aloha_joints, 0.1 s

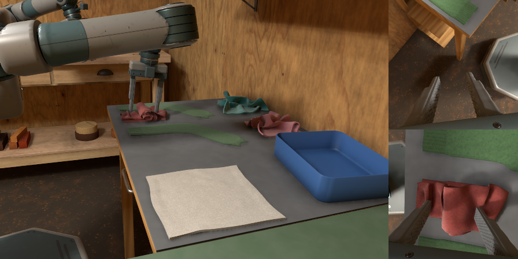R joints 101 23 -102 107 -75 79 4, 520 -40 840, -13 3 -99, 97 -23 -13, 82. L joints 112 81 -88 134 110 -84 1, 421 335 970, 19 -29 -94, -82 -57 0, 48. Torso joints 567. Base. Camera 76 -1135 1203, 48 80 -35, 86 -51 3
[1.959, 1.415, -1.534, 2.345, 1.912, -1.471, 0.013, 0.38, 1.759, 0.395, -1.773, 1.860, -1.311, 1.386, 0.073, 0.64, 0.567, 0.000, 0.000, 0.000]

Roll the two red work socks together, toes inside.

[1.959, 1.415, -1.534, 2.346, 1.912, -1.471, 0.013, 0.38, 1.754, 0.392, -1.789, 1.886, -1.362, 1.366, 0.105, 0.58, 0.567, 0.000, 0.000, 0.000]
